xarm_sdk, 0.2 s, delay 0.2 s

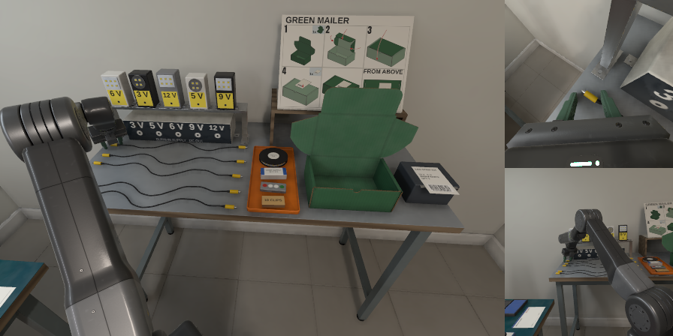R 830 -274 16, 54 -11 -83, -19 -98 0, 44. Base. Head -47 39. Camera -109 -63 536, 53 -57 -63, -73 -68 0
arm.set_servo_cartesian([829.9, -273.7, 15.7, 179.7, -33.4, -11.0])
arm.set_gripper_position(340)
base.move(0.0, 0.0, 0.0)
head.move(-46.8, 38.8)

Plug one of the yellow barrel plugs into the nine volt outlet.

arm.set_servo_cartesian([819.7, -264.5, 15.8, 180.1, -28.6, 0.7])
arm.set_gripper_position(286)
base.move(0.2, 0.0, 0.0)
